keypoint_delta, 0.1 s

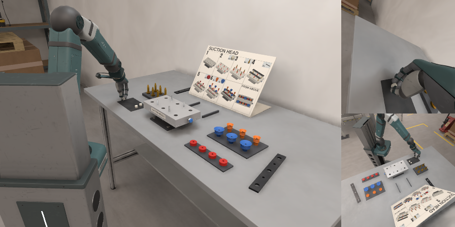R -260 479 1222, 0 100 0, 21 0 98, 8, tips 15 35 125, 24 58 126, 6 58 125. Base. Camera 511, 0 43 90, 100 1 0

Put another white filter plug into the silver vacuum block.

R516475487500499508498499493t501508497i499496499m500497499 B500500500
